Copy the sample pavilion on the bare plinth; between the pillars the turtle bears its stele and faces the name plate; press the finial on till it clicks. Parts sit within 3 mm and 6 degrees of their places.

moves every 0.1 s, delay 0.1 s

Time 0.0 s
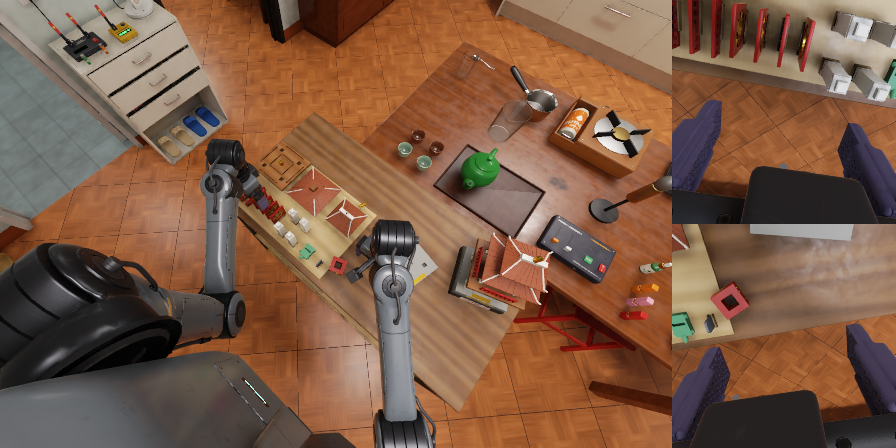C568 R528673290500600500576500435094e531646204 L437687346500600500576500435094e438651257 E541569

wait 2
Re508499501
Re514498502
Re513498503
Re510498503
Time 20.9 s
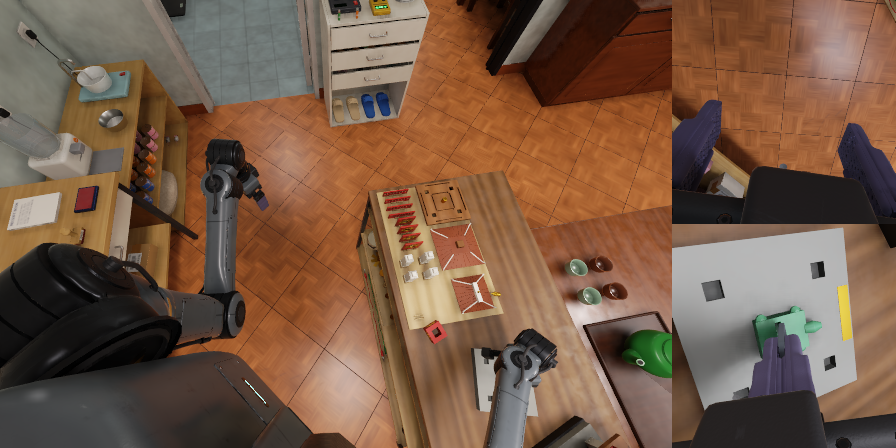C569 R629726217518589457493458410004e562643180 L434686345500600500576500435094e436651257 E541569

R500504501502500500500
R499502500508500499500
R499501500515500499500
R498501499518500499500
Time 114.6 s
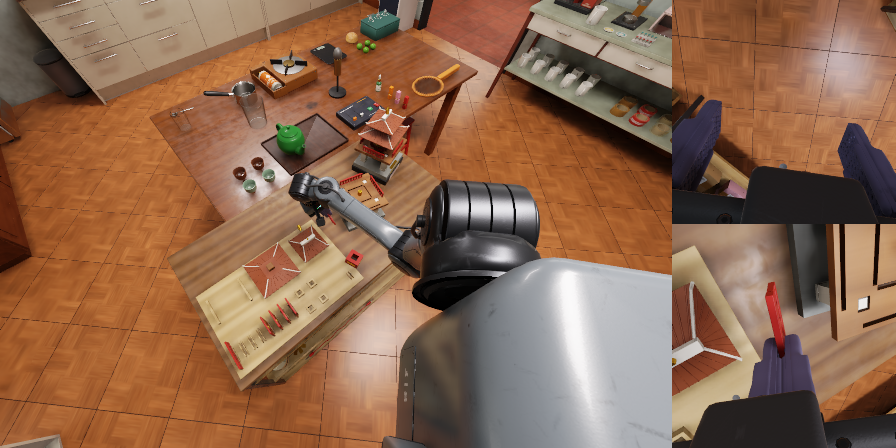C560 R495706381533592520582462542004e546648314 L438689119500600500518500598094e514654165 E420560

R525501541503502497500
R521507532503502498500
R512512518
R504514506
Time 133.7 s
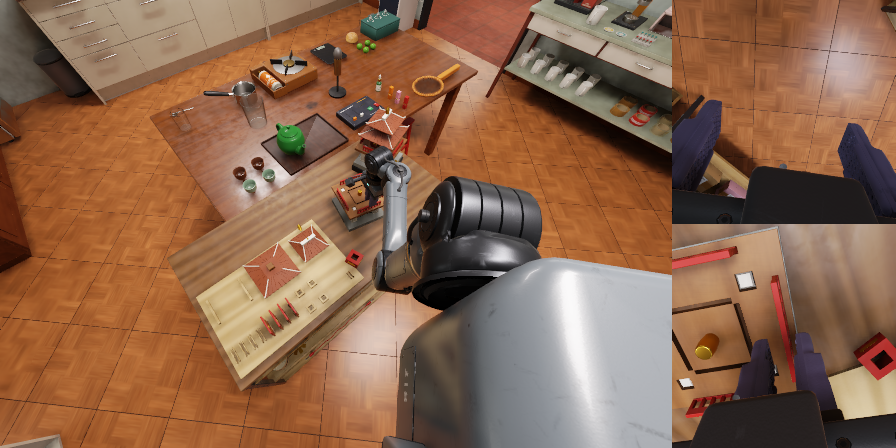C560 R531702388500600501542501409020e532652301 L438689119500600500518500598094e514654165 E420560

hold
hold
hold
R499500500
R496499501500498500500
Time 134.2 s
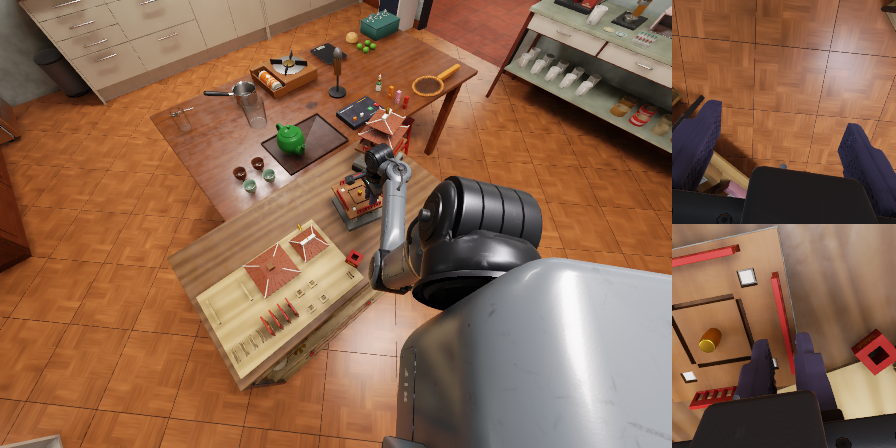C560 R531702388500600500542500409020e532652301 L438689119500600500518500598094e514654165 E420560

R491498502500495499500
R485498502501492499500
R481497501501490499500
R476497500501488498500e504501497
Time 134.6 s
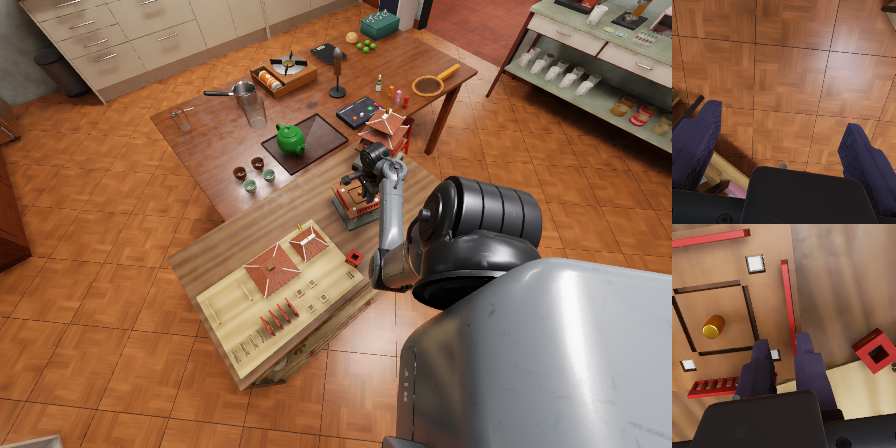C560 R526701388501600501551501414020e531652302 L438689119500600500518500598094e514654165 E420560

R470497500502485498500e507501495
R466499496502483498500e505501495
R462500492502481498500e504501495
R458501488502479499500e505501494
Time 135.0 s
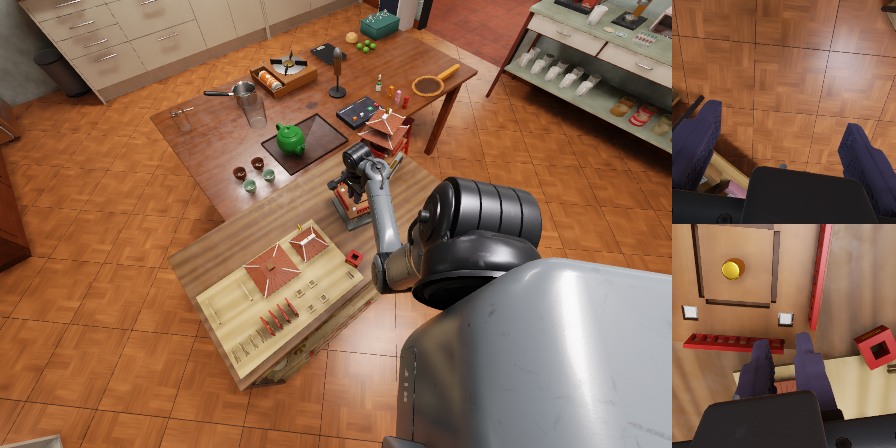C560 R512700387504600504570500428020e534652300 L438689119500600500518500598094e514654165 E420560

R456502482501478499500e506501493
R455504475501477498500e506502493
R454507469501476498500e507502492
R455508463500475499500e507501492
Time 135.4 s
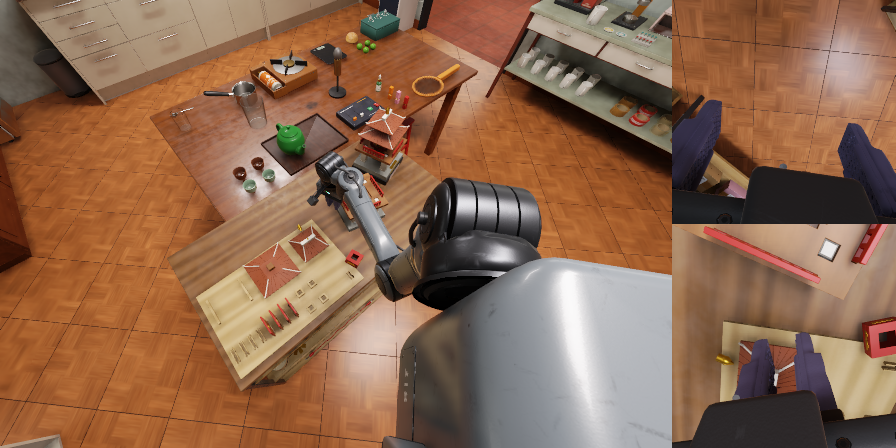C560 R492702378505600508590499457020e537653297 L438689119500600500518500598094e514654165 E420560

R458510456499474499500e508501491
R461512451499474499500e508501490
R465512446499475499500e508501490
R469512443498476500500e508501489
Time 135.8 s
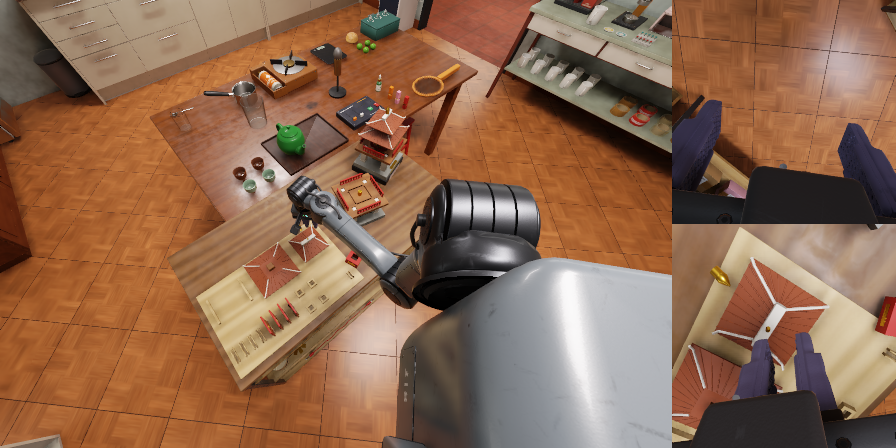C560 R474706357504600509600497495020e541653293 L438689119500600500518500598094e514654165 E420560

R475512441498477500500e508501489
R481511440497478500500e509500490
R486510441497479500500
R490510443497480500500
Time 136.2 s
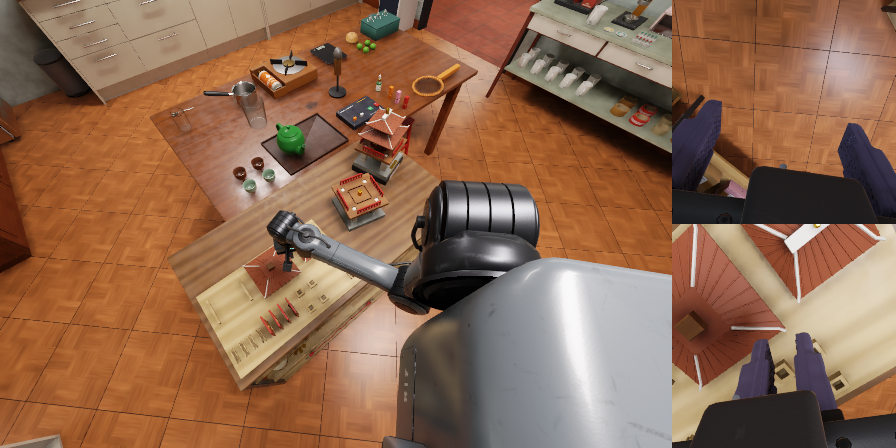C560 R463711331501600506595497531020e545653289 L438689119500600500518500598094e514654165 E420560

R494508448497482500500
R497506453497485500500
R499505458497488500500e505500494
R501504465497490500500e503500496
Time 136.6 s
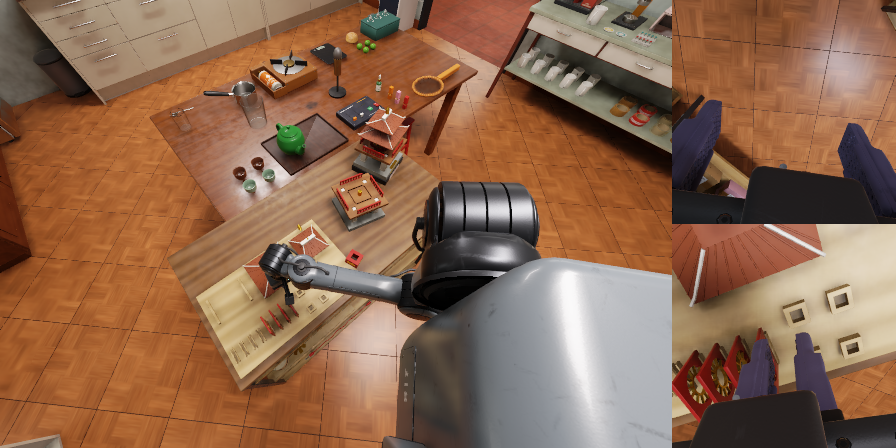C560 R461715308501600503584498554020e548653286 L438689119500600500518500598094e514654165 E420560

R501503474498492500500
R501502483499494500500
R501501491
hold
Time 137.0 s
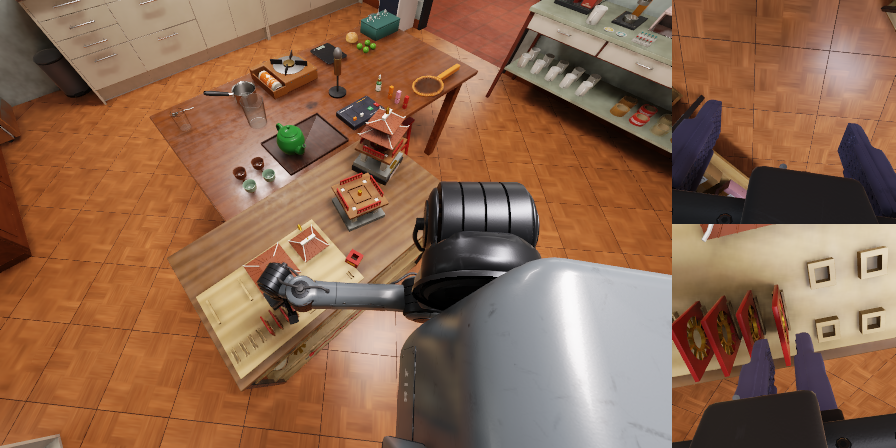C560 R462716298500600500577499563020e550653285 L438689119500600500518500598094e514654165 E420560

hold
R500501500
R500509499
R501518499
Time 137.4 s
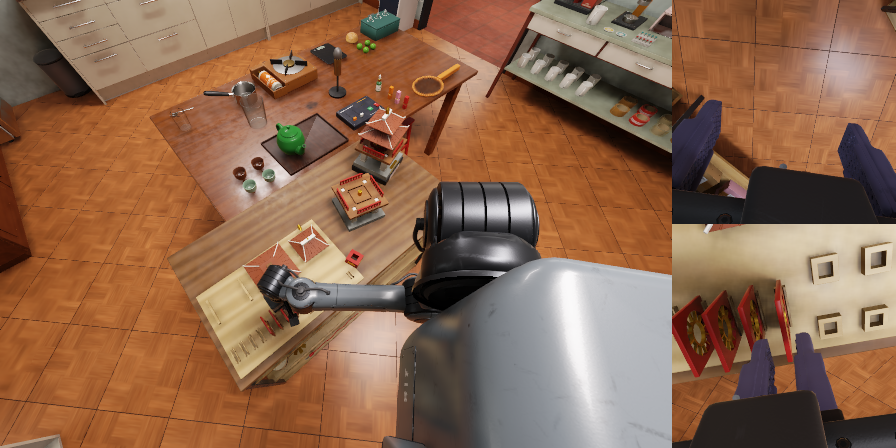C560 R462718297500600500578500563020e549653284 L438689119500600500518500598094e514654165 E420560

R501523500
R500523500
R499518500
R500512500500500501500
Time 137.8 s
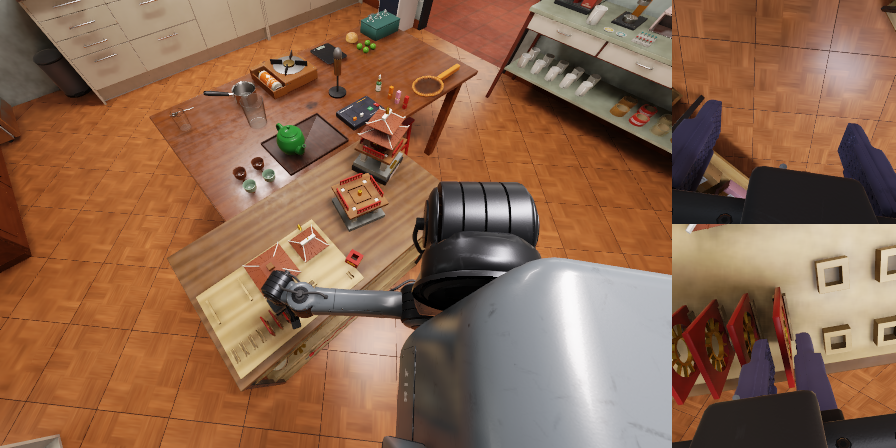C560 R462728297500600500578500563020e547653281 L438689119500600500518500598094e514654165 E420560

hold
R501502500
hold
hold
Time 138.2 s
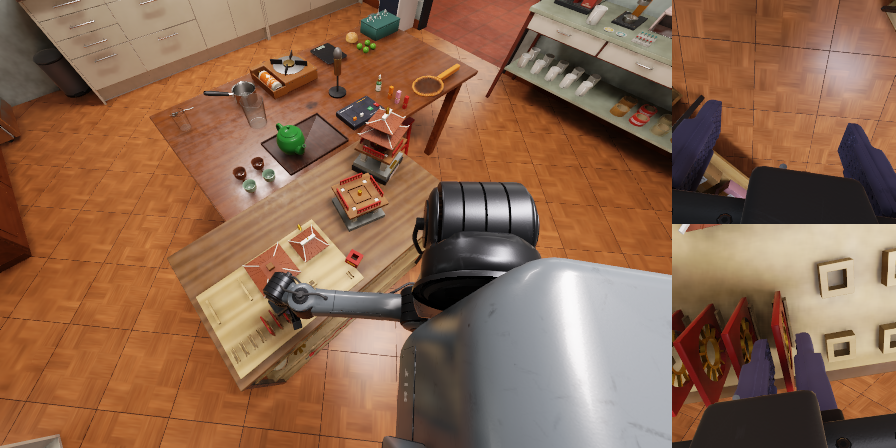C560 R462729297500600500578500563020e547653279 L438689119500600500518500598094e514654165 E420560

R499499501500500500480
hold
R500500501
hold
hold
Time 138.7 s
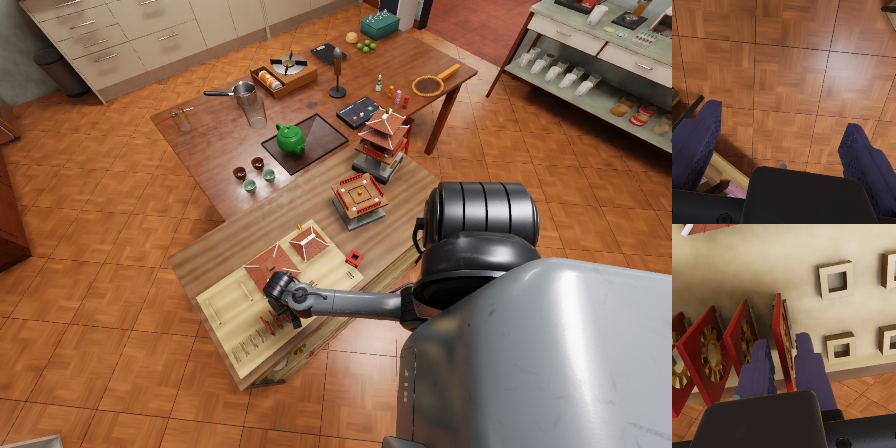C560 R462729298500600500578500563014e547653280 L438689119500600500518500598094e514654165 E420560

R500500500
hold
hold
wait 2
R500487500
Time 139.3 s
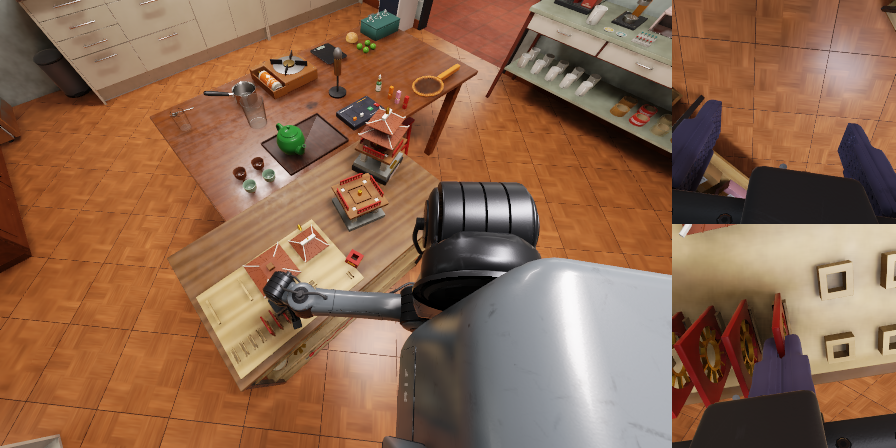C560 R462729298500600500578500563004e547653280 L438689119500600500518500598094e514654165 E420560

R501475502
R506470512501497500500
R512470522502493500500
R518474534504489500500
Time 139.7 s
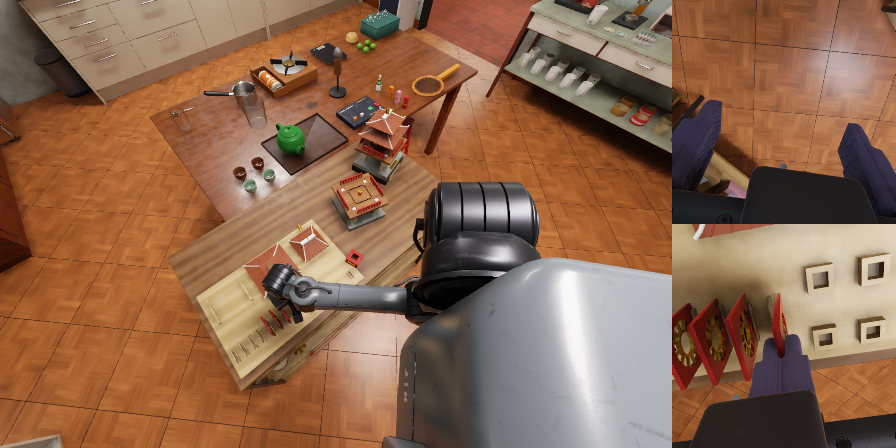C560 R464716303499600502574499567004e552653285 L438689119500600500518500598094e514654165 E420560

R522480542505485500500
R525484546505484500500
R525487547506484500500
R525488547506484499500
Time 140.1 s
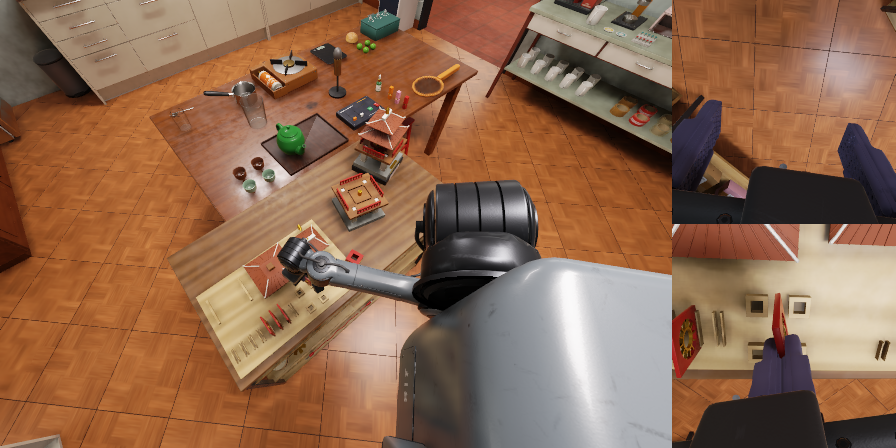C560 R475708323498600509556494583004e561651285 L438689119500600500518500598094e514654165 E420560

R525488547506484499500
R525488547506484499500
R525488547507485499500
R525488547507485498500
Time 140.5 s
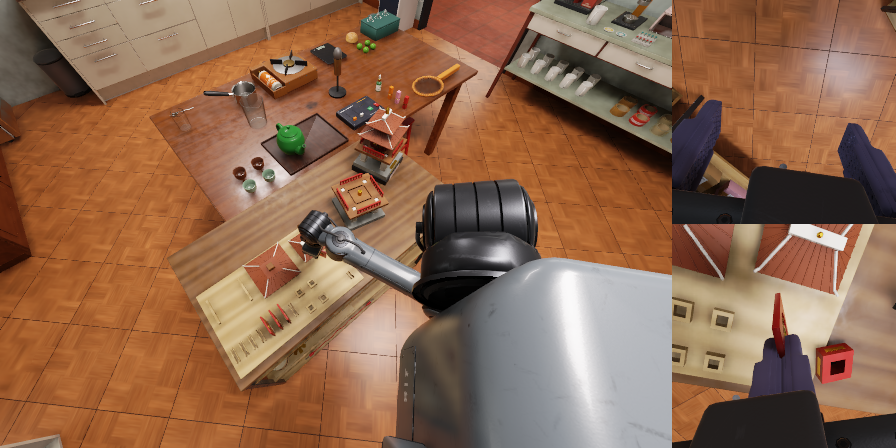C560 R486703344496598517534485593004e562651281 L438689119500600500518500598094e514654165 E420560

R525488548507484498500
R525488547506485498500
R525487547506485497500
R524487547507485497500
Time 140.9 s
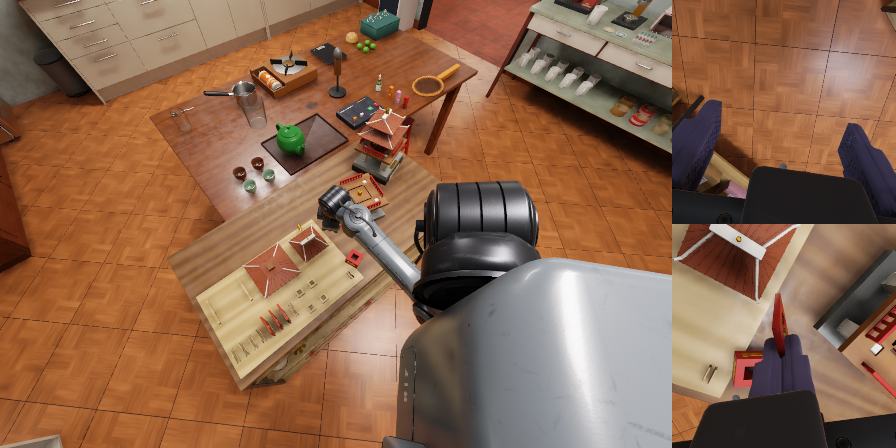C560 R497698365494597525511476596004e554652278 L438689119500600500518500598094e514654165 E420560

R525487548507485496500
R525488547507485496500
R525487548507485496500
R525489547507485496500
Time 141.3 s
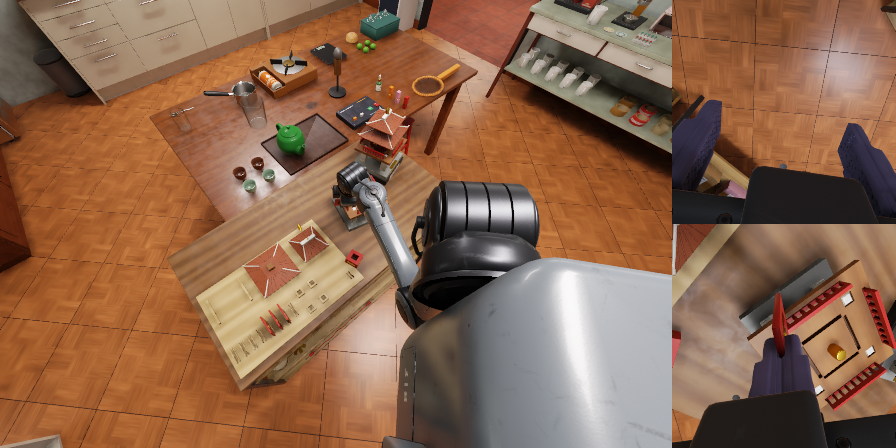C560 R509692386492594533486466593004e545654285 L438689119500600500518500598094e514654165 E420560

R525491547507486495500
R523499543507487495500
R520508536506488496500e507497522
R513518522504492498500
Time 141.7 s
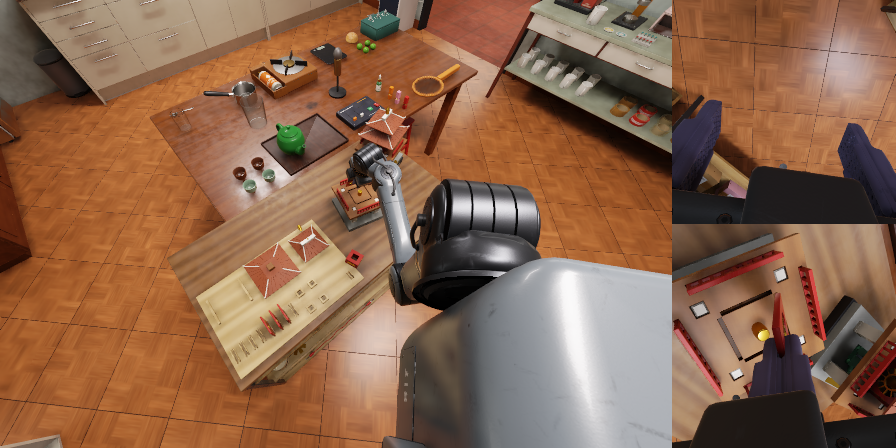C560 R519692405491591540465459584004e544653297 L438689119500600500518500598094e514654165 E420560

R506525510502497499500
R502524503501499499500
R501517500
R499509499
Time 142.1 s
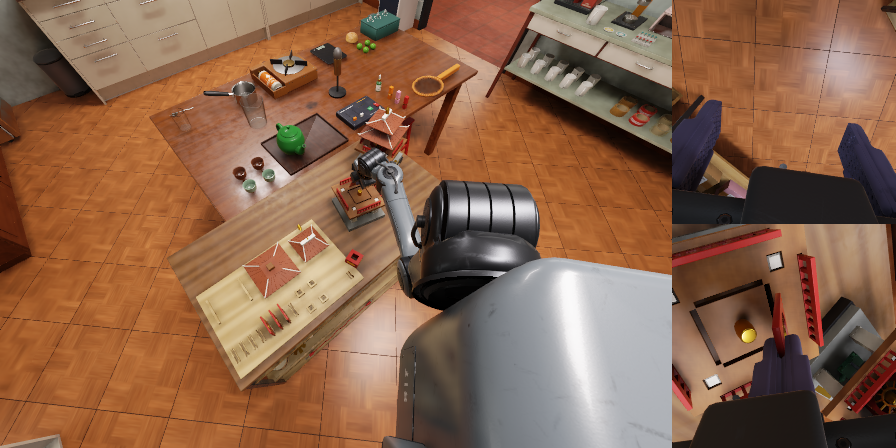C560 R520701408490590542462458582004e549652299 L438689119500600500518500598094e514654165 E420560

hold
R500501500
hold
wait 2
R500503499
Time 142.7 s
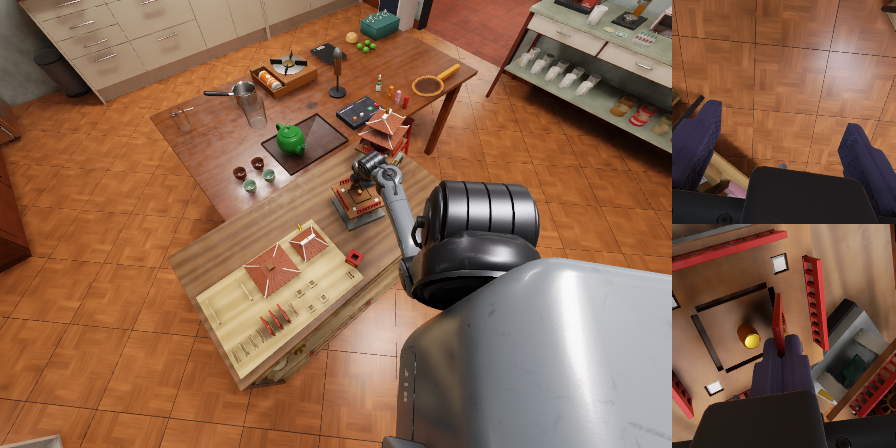C560 R520702408490590542462458582004e550652299 L438689119500600500518500598094e514654165 E420560

R501506499
R501506498
R500503499499499500500
R498501502493499497500
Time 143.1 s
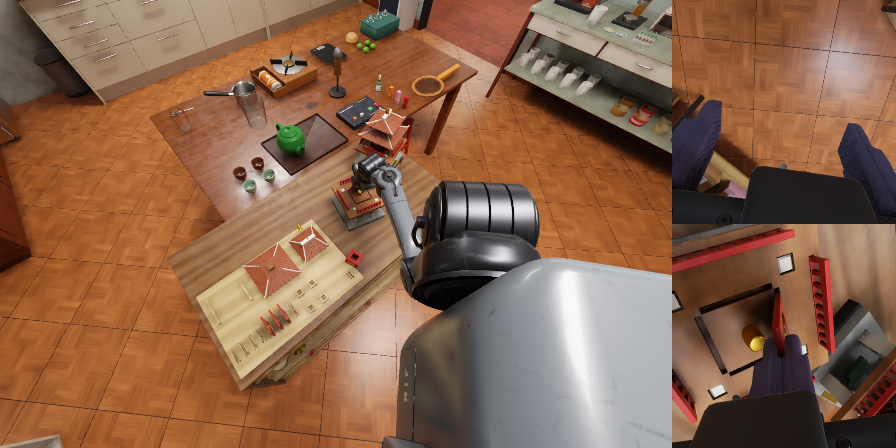C560 R520704407490591541461458582004e550652299 L438689119500600500518500598094e514654165 E420560

R497500505486500493500
R496499506484500492500
R496499505484500493500
R495500506484500493500
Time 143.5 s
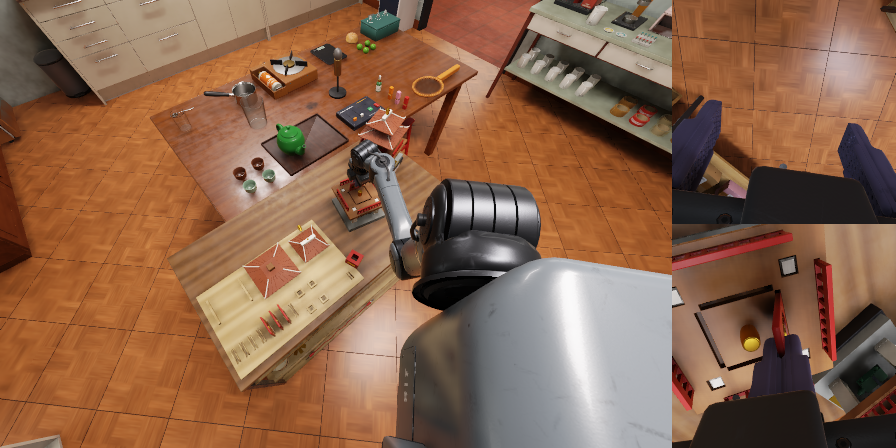C560 R519704410500598520458482589004e542649313 L438689119500600500518500598094e514654165 E420560

R495500506484500493500
R497499505489500496500
R498500502495500500500
R501502501498500502500
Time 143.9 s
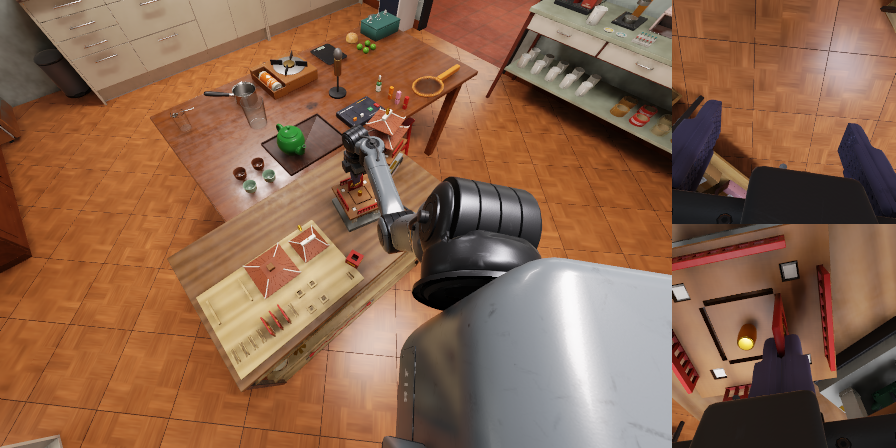C560 R517704412506600503457500590004e537644324 L438689119500600500518500598094e514654165 E420560

R502502501498500504500
R502502501498500505500
R502502501499500503500
R501502502
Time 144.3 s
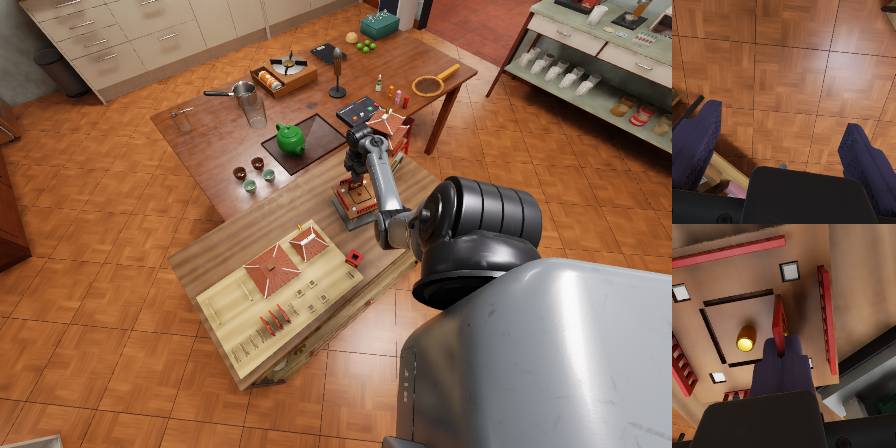C560 R518705412500600500457500590004e536644325 L438689119500600500518500598094e514654165 E420560

R501502502
hold
R501501501
R500501501500500500500
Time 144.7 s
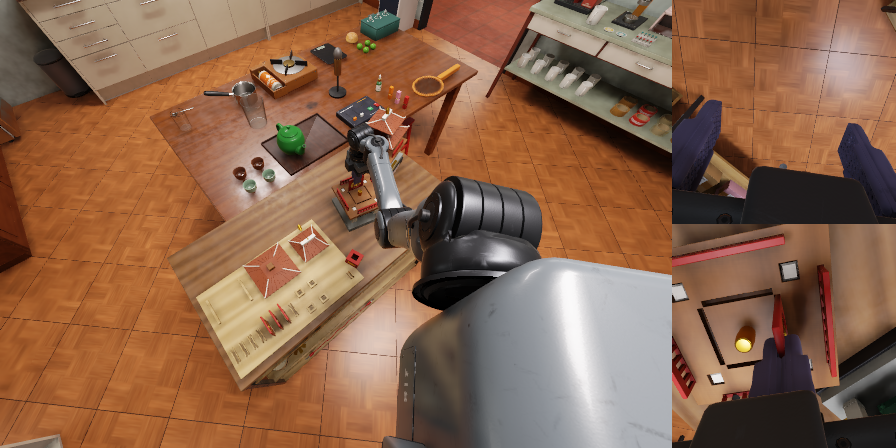C560 R518705413500600500457500590004e536643326 L438689119500600500518500598094e514654165 E420560

hold
hold
R501501500501500500510
R501501500501500500506
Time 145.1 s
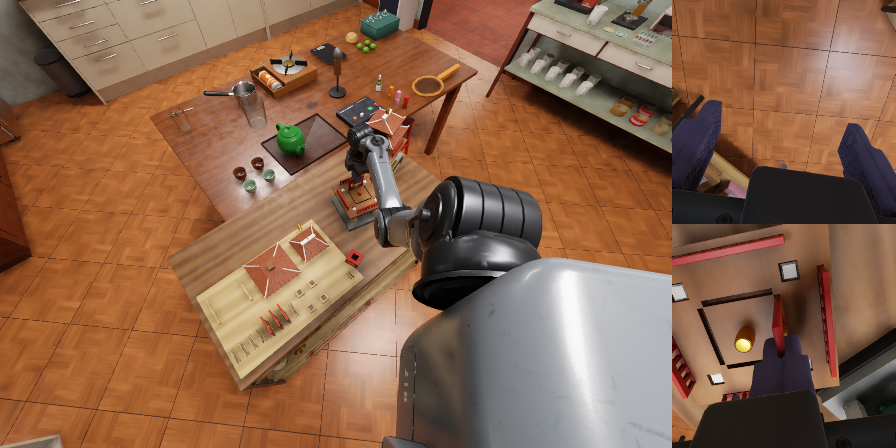C560 R518705413500600500457500590004e536643326 L438689119500600500518500598094e514654165 E420560

hold
hold
hold
hold
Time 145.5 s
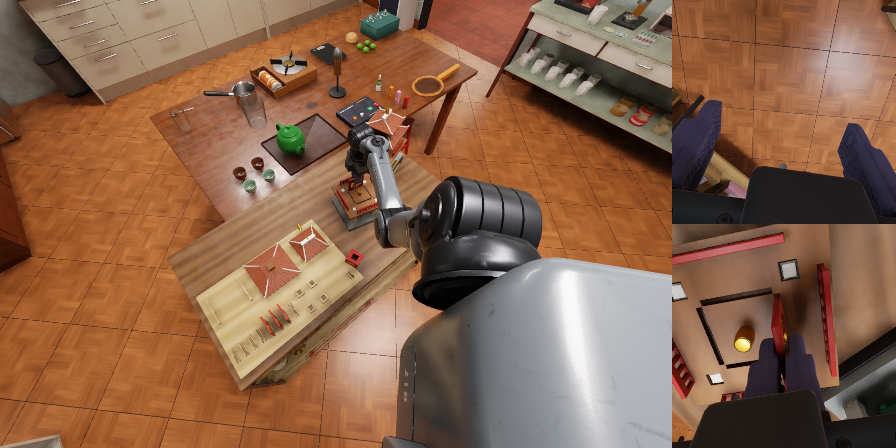C560 R519706413500600500457500590009e536643326 L438689119500600500518500598094e514654165 E420560

hold
hold
R500488500500500500513
R499476499
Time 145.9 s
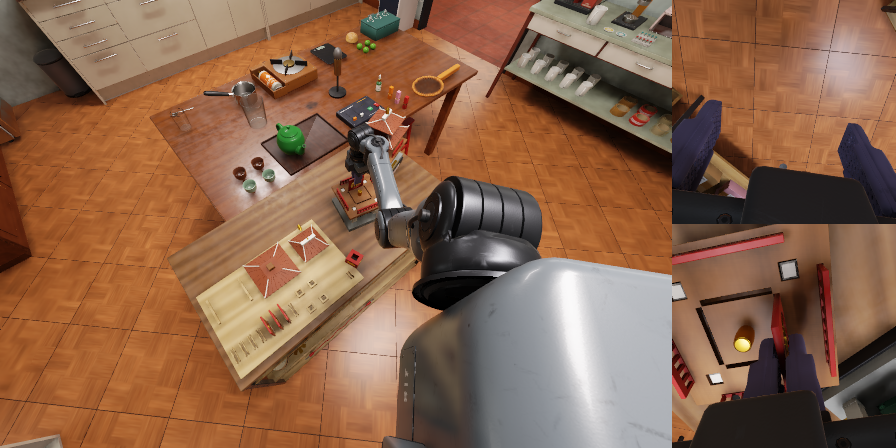C560 R519704413500600500457500590009e535643326 L438689119500600500518500598094e514654165 E420560

R496473494500502501500
R492477486501504501500
R485486473502507502500
R480495462502511502500
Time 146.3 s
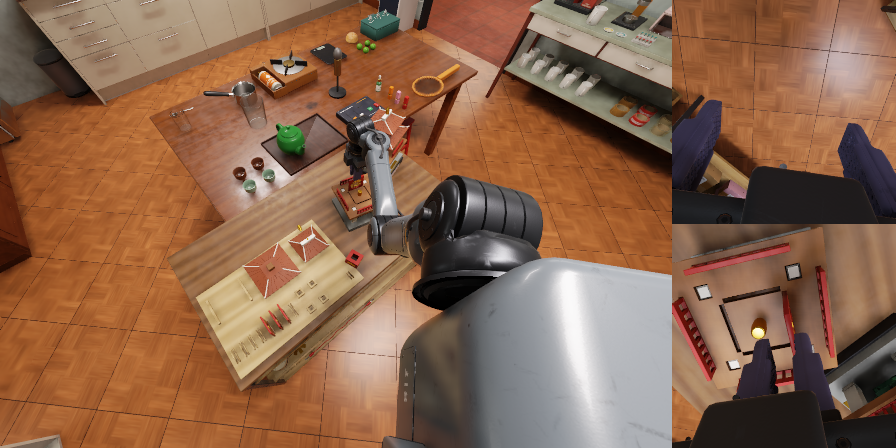C560 R514693404498600503465496594022e530647318 L438689119500600500518500598094e514654165 E420560

R476503456502514503500
R475507455502515503500
R476509455501515502500
R476509455501514502500
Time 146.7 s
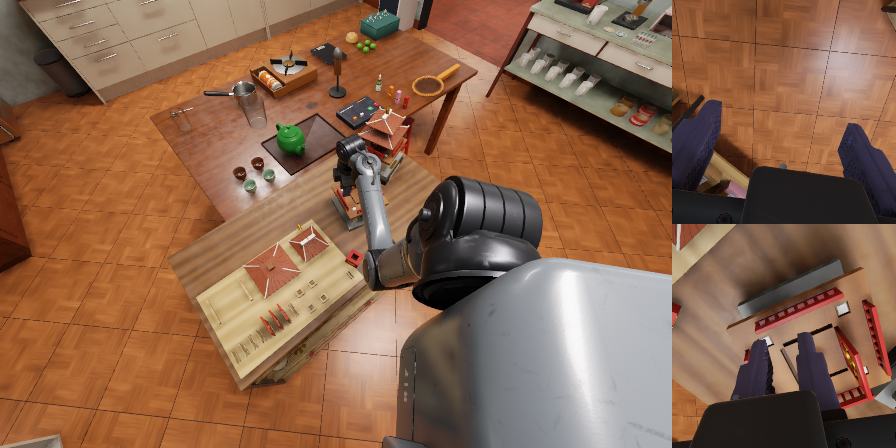C560 R504695387495600507485493599022e529652298 L438689119500600500518500598094e514654165 E420560

R476509455500514503500
R476510455500514502500
R476509455500514502500
R477509455499514502500
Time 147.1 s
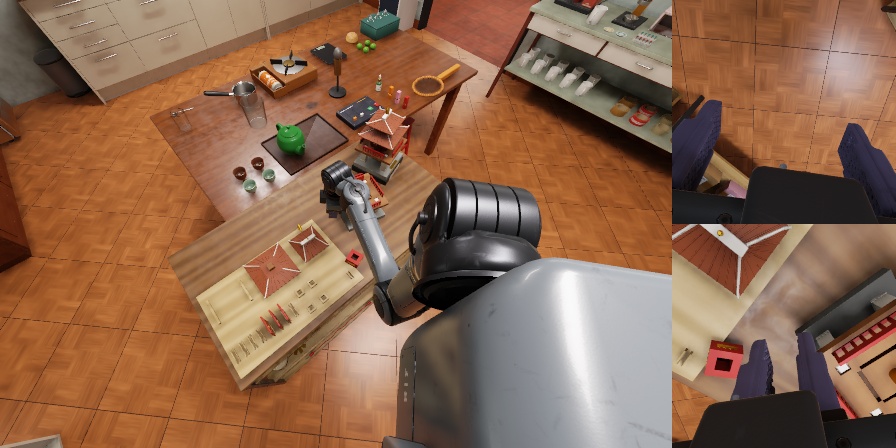C560 R492700364494599509510492599022e537654281 L438689119500600500518500598094e514654165 E420560

R476509455498514501500
R476509456498514501500
R476509455498514501500
R476509455498514501500
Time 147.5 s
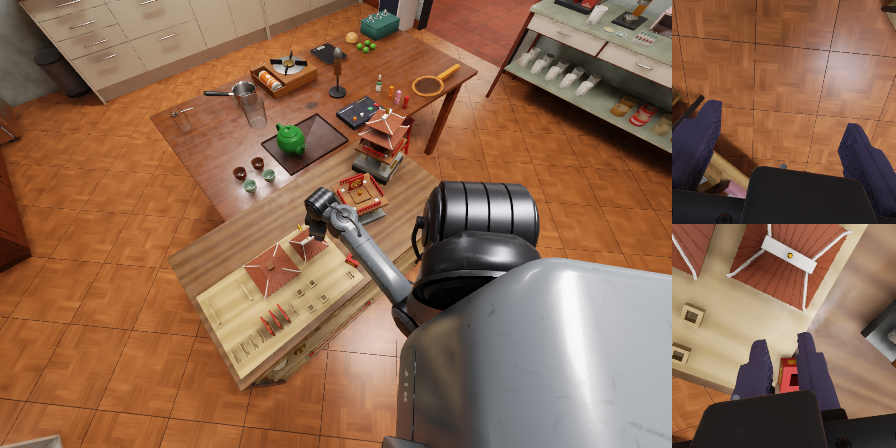C560 R481704343495600508531495595022e548653276 L438689119500600500518500598094e514654165 E420560

R476508455498515501500
R477508455498515500500
R477509455497514500500
R476509455497514500500
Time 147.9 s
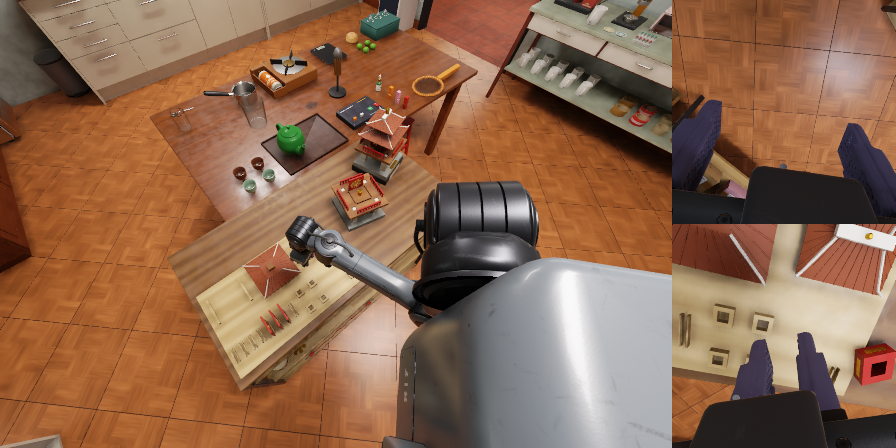C560 R472707326496600506550497587022e555652280 L438689119500600500518500598094e514654165 E420560

R476509454497514499500
R477508455497514499500
R477509455497514499500
R477511456497514499500
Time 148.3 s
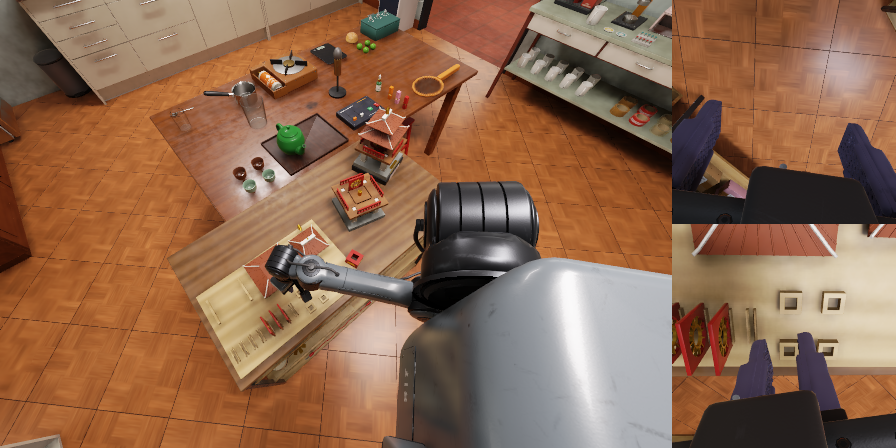C560 R461712303499600502569499572022e551653286 L438689119500600500518500598094e514654165 E420560

R480514463497513499500
R485517472498510499500
R492517484499505500500
R498514494
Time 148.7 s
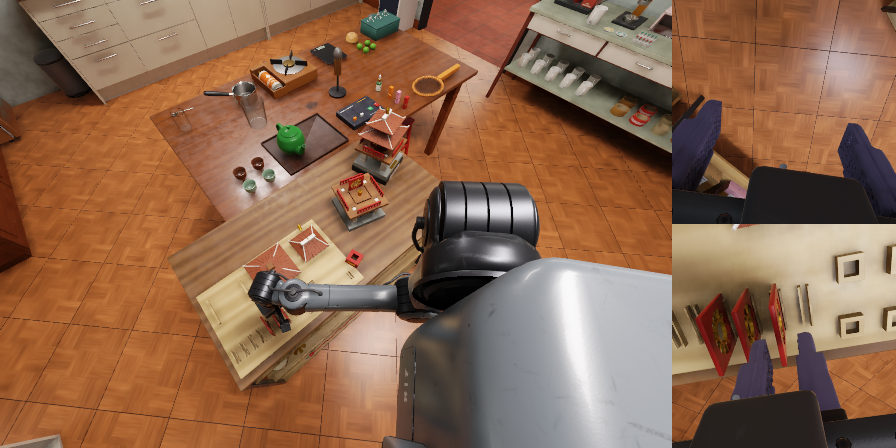C560 R455718293500600500578500563022e545654285 L438689119500600500518500598094e514654165 E420560

R501508499
hold
hold
R500510501
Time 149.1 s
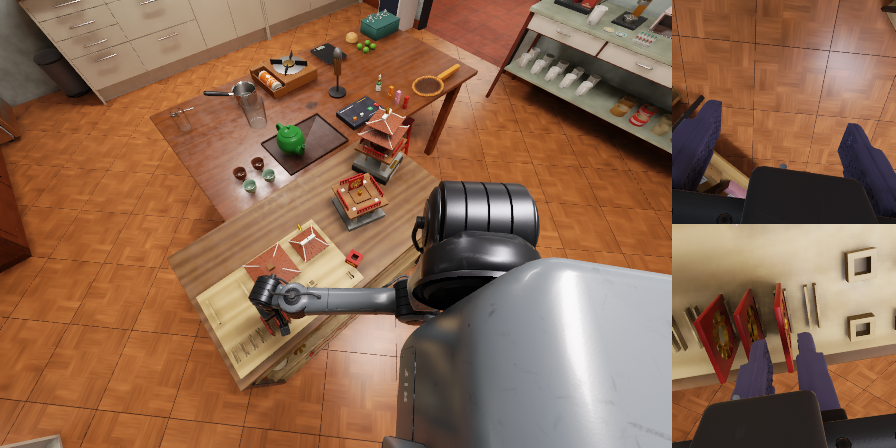C560 R455720292500600500578500563022e545654284 L438689119500600500518500598094e514654165 E420560

R500519501
R500519500
R500514500
R500507500
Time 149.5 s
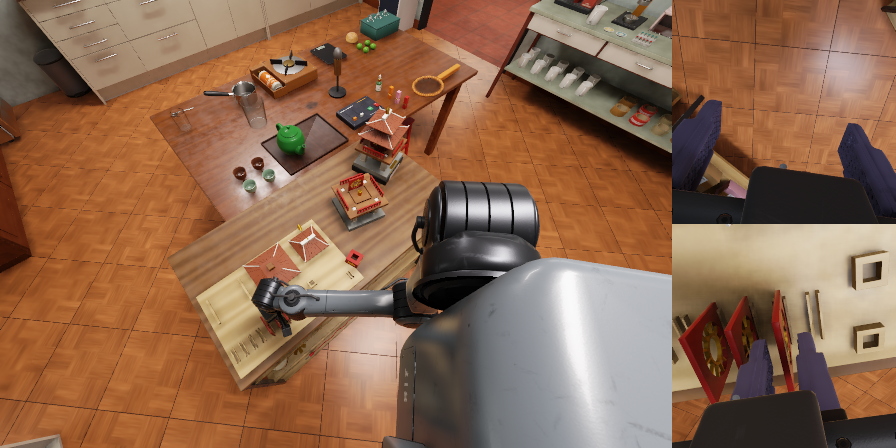C560 R456728292500600500578500563022e543654282 L438689119500600500518500598094e514654165 E420560

hold
hold
hold
R500500500500500500478
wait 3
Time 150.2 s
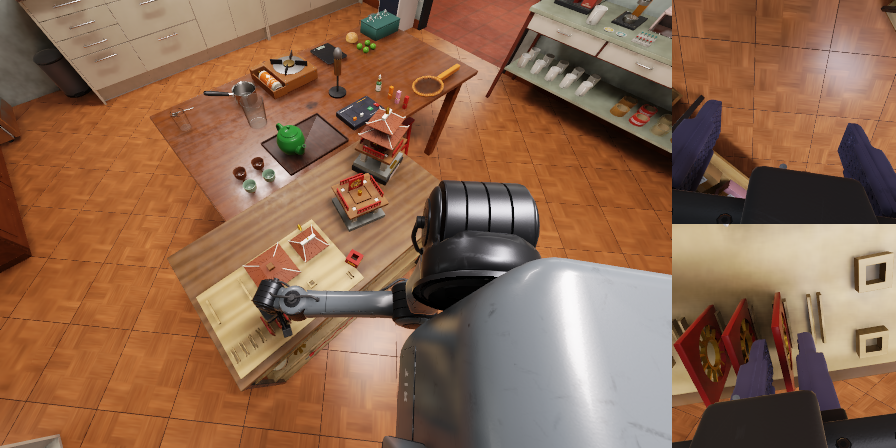C560 R456729292500600500578500563017e543654282 L438689119500600500518500598094e514654165 E420560

hold
hold
hold
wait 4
R500489501e504500506
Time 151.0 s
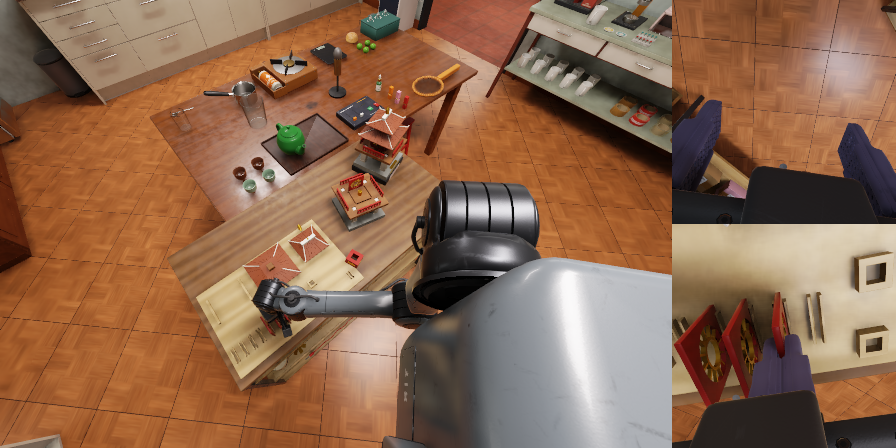C560 R456729292500600500578500563004e543654282 L438689119500600500518500598094e514654165 E420560

R501479502
R504478509503501502500
R509481516507501503500
R517482531511502504500
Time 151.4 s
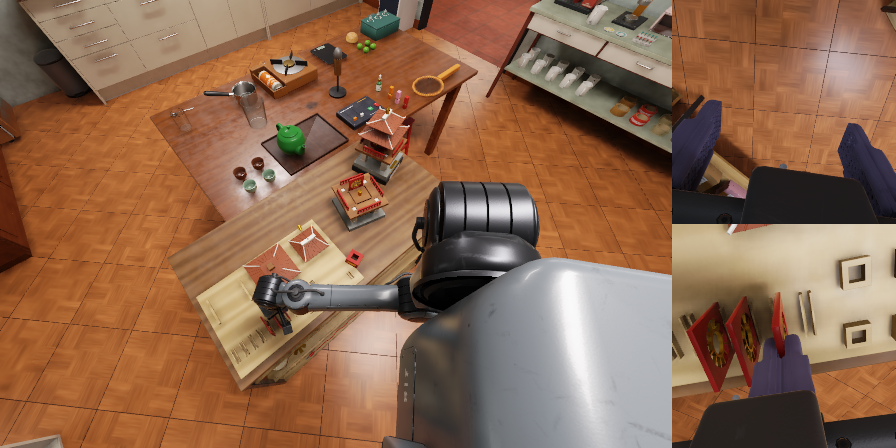C560 R458718298496600508578498562004e549653289 L438689119500600500518500598094e514654165 E420560

R523482543513503505500
R526482547513503505500
R527482546512503504500
R527483546510504502500
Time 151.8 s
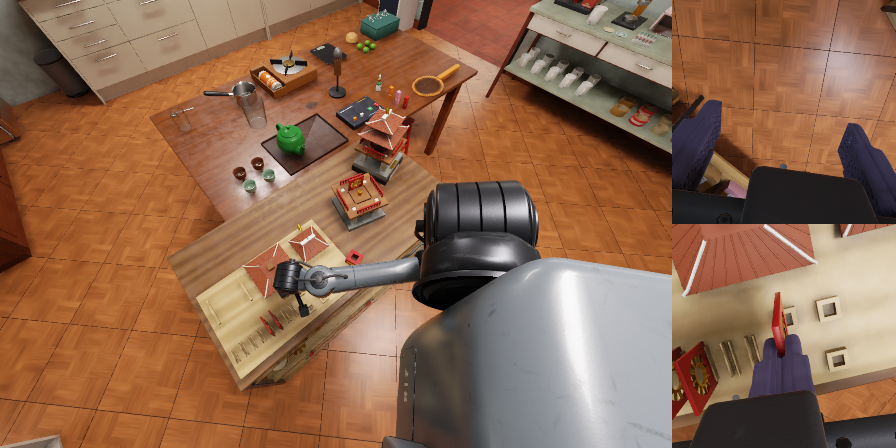C560 R470710319490596527582492557004e563647308 L438689119500600500518500598094e514654165 E420560

R527483547508504501500
R528483547507504500500
R528483545506504499500
R528483545504504497500
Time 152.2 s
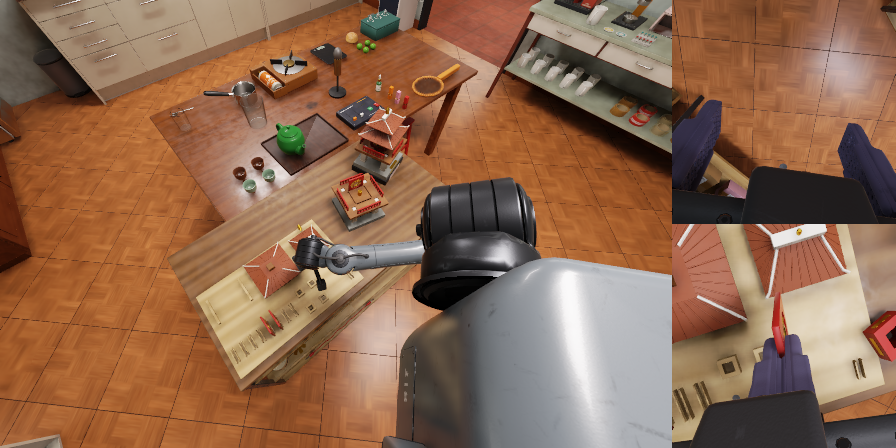C560 R482702339493593536585487551004e574642312 L438689119500600500518500598094e514654165 E420560

R529483545503505496500
R529484545502505496500
R529483546501504495500
R529483544500504494500
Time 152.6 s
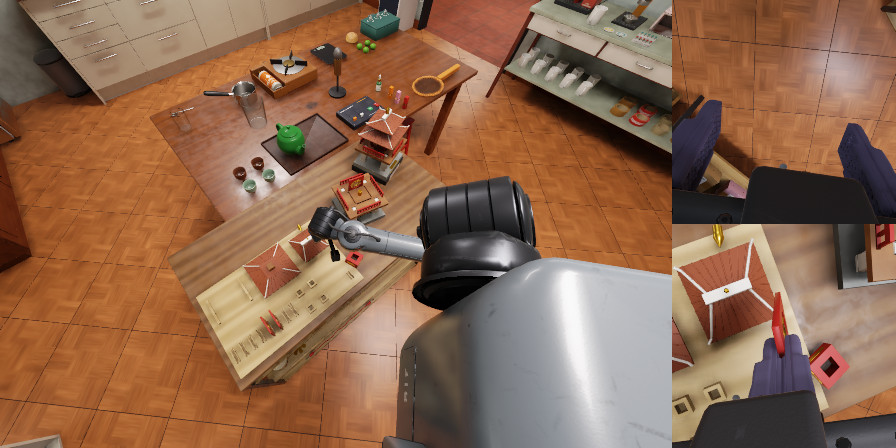C560 R494696357500593538587481546004e577644301 L438689119500600500518500598094e514654165 E420560

R529483544499504493500
R530484544498504492500
R529484544498504492500
R529483544497504491500
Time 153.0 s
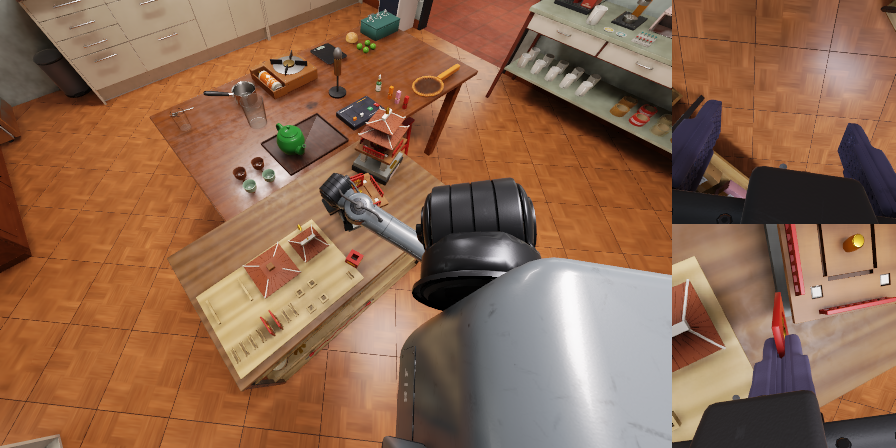C560 R507689377513593535587473541004e569647299 L438689119500600500518500598094e514654165 E420560

R530482544497503490500
R530483544497503490500
R529485543496503490500
R525491537496502492500
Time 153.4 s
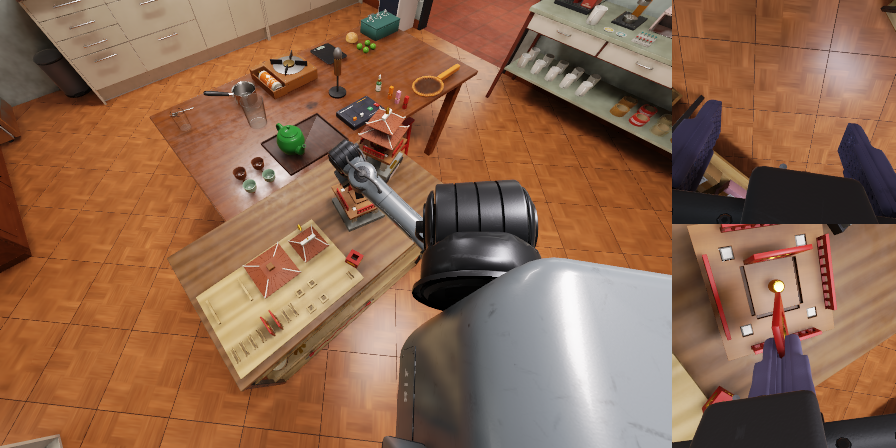C560 R521681396528592528584462539004e563646312 L438689119500600500518500598094e514654165 E420560

R520501529498502494500
R512517516499501496500
R505531506
R500539500
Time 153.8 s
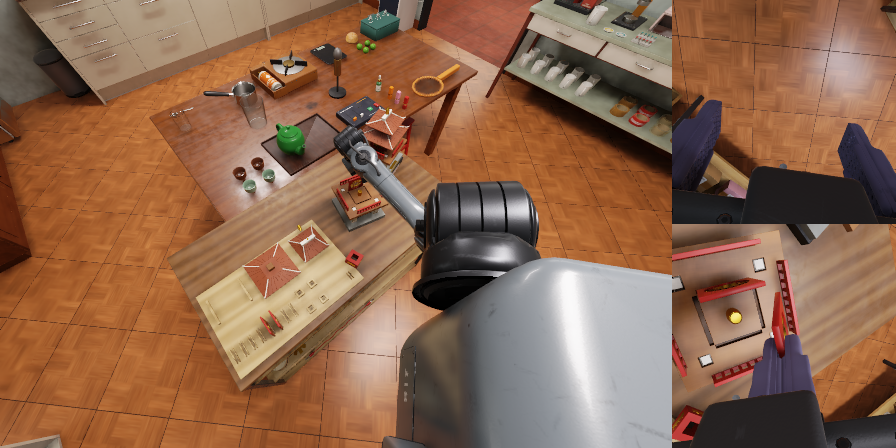C560 R527688405534590525582458539004e561644318 L438689119500600500518500598094e514654165 E420560

R499539499
R500530500
R499519500
R499509500
